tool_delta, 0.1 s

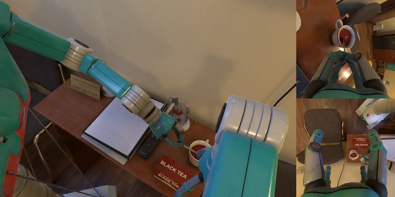R 121 451 156, 0 100 0, -21 0 98, 126, tips 0 -73 123, 72 0 123, 0 72 123, -72 0 123. L 97 658 376, 67 68 -30, 72 -69 7, 0, tips 0 2 121, 5 0 122, 0 -7 122, -7 0 122. Camera 1517, -1 76 65, 100 2 0

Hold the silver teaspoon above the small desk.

R500500500500500500500 L501485494468493505500t499483487i472493477m495538457r540499444
